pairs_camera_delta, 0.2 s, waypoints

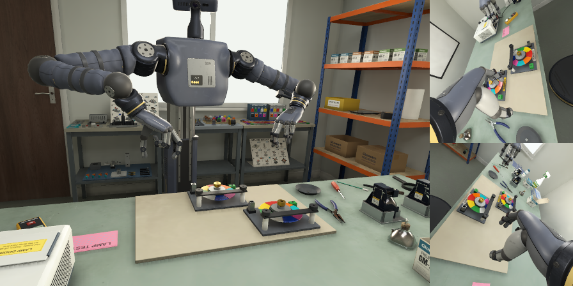R -163 32 794, -3 97 24, 99 0 15, 70, tips 15 4 125, 24 89 125, 6 89 125, -10 40 66, -21 39 59. L 250 -3 1000, -4 97 24, 72 -14 68, 70, tips 15 -4 124, 24 -89 125, 6 -89 125, -10 -40 66, -22 -39 59. Base. Camera 444, 3 -97 -24

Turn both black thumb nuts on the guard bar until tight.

R: position x=-3 y=+0 z=-2 rotation rx=-0.3 ry=+0.1 rz=+0.0 grip=-1 thumb thumb_x=+0 thumb_y=+0 thumb_z=+0 index index_x=+0 index_y=+0 index_z=+0 middle middle_x=+0 middle_y=+0 middle_z=+0 ring ring_x=+0 ring_y=+0 ring_z=+0 little little_x=+0 little_y=+0 little_z=+0 | L: position x=+42 y=-6 z=+29 rotation rx=+0.1 ry=-3.4 rz=-0.8 grip=-1 thumb thumb_x=+0 thumb_y=+0 thumb_z=+0 index index_x=+0 index_y=+0 index_z=+0 middle middle_x=+0 middle_y=+0 middle_z=+0 ring ring_x=+0 ring_y=-1 ring_z=+0 little little_x=+1 little_y=+0 little_z=-1 | base forward=+0 left=+0 turn_left=+0.0
